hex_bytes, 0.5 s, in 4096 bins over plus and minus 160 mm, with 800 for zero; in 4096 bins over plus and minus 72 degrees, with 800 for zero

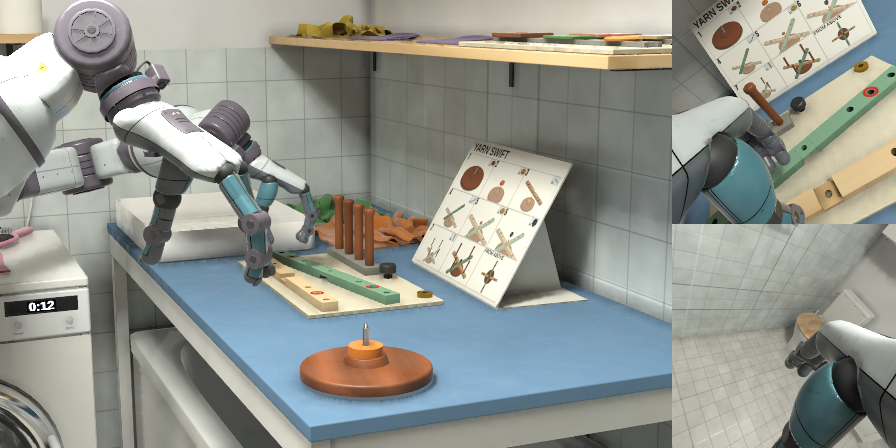R -143 256 1165, 0 100 0, 87 0 -50, 119, tips 21 -14 152, 30 130 154, 6 130 155. L -105 443 2216, 1 100 0, -94 1 -34, 50, tips 22 -23 153, 30 -93 155, 6 -94 154. Camera 547, 0 19 98, 100 1 0

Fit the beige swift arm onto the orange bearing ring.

8028008008008008000008008008008008008008008008007DB8229A38057F87EDB5C8027907F280084D7F38018367F9
